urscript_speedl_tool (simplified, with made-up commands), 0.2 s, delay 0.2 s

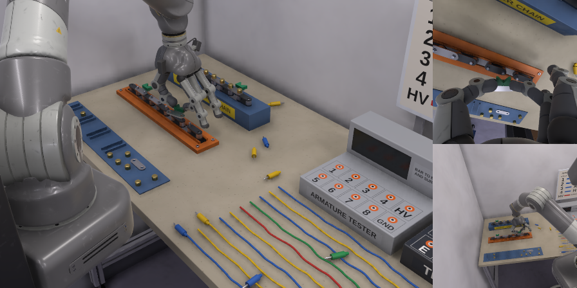R -109 681 1210, 2 100 -2, 82 -3 -56, 22, tips 0 -26 158, 30 95 176, 0 19 160, -30 95 175. Camera 1557, -1 55 84, 100 3 0

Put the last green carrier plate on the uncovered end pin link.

speedl(in_tool([0.025, 0.019, 0.032, 0.00, -0.03, 0.37]), a=5)
rq_move(243)
set_thumb([0.000, 0.000, 0.000])
set_index([0.000, 0.000, 0.000])
set_middle([0.000, 0.000, 0.000])
set_ring([0.000, 0.000, 0.000])
